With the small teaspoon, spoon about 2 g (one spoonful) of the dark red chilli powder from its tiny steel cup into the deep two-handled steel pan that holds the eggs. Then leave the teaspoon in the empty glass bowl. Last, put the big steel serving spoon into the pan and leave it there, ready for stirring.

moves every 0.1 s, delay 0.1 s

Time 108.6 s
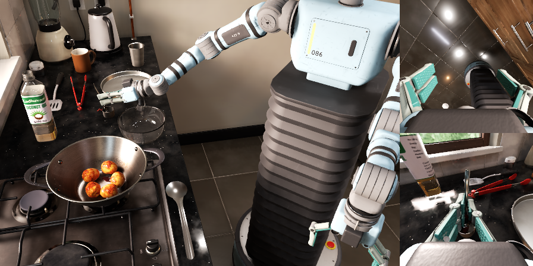C537 R408678542406532506509509599005e509631564 L579668364500600500416500554120e611617414

R499501500498501491500
R499501500498500491500
R499501500499499491500
R499501499501499490500
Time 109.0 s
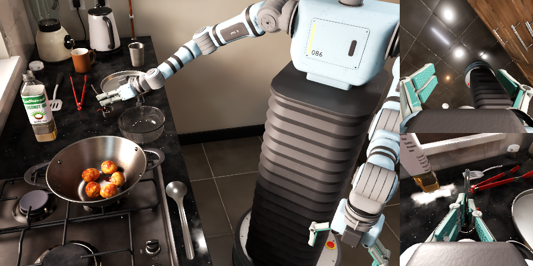C537 R407679542410544506511510599005e506627565 L579668364500600500416500554120e611617414

R499501499502499490500
R500501499502498491500
R500501499503498491500
R500502499503498491500
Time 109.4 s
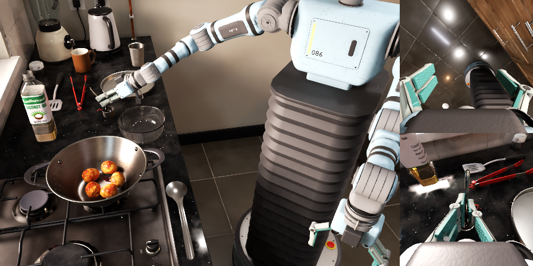C537 R407679541417555505510506599005e504623564 L579668364500600500416500554120e611617414

R500501499502498493500
hold
hold
R499500500501500497500
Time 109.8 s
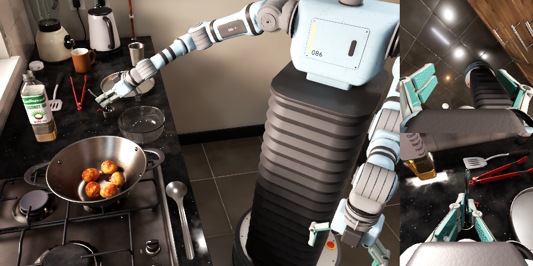C537 R407680541421561505508503600005e502622563 L579668364500600500416500554120e611617414

R497500500502499493500
R497500500502498491500
R497500498502498492500
R497500499502498493500
